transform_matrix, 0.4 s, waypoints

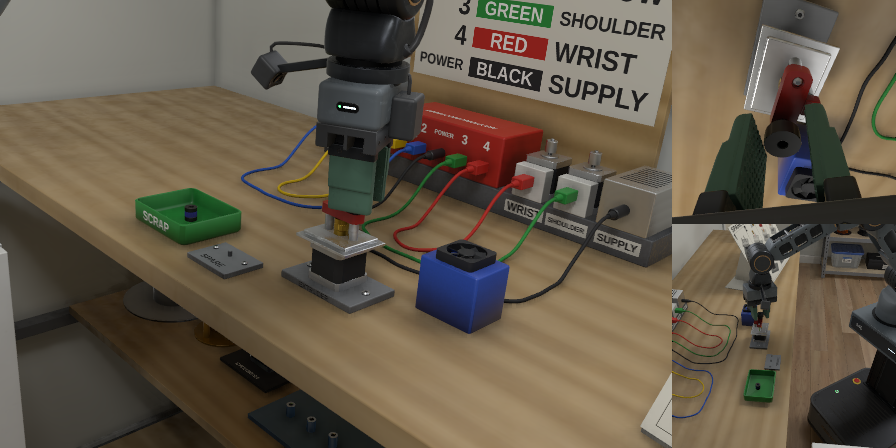R 569 -144 981, 2 0 -100, 99 -15 2, 29. Camera -60 -227 1193, 92 15 -36, 18 -98 7
matrix: 0.154 0.988 0.024 0.569 0.988 -0.154 0.002 -0.144 0.006 0.023 -1.000 0.981; gripper: 0.029

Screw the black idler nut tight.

matrix: -0.274 0.961 0.025 0.569 0.962 0.274 -0.001 -0.144 -0.008 0.024 -1.000 0.981; gripper: 0.000
